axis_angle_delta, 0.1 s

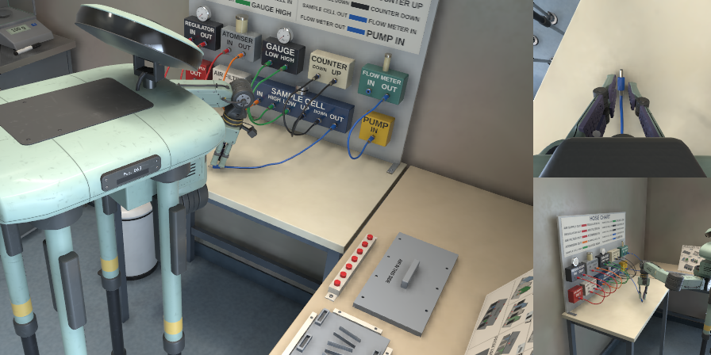R 568 246 39, -11 23 -97, 67 74 10, 20. Base. Camera -461 -924 984, 62 57 -54, 71 -70 8

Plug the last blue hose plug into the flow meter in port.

position: 0.0 0.0 -1.2; rotation: 0.05 -0.76 -0.65 0.1
base: 0.0 0.0 0.0
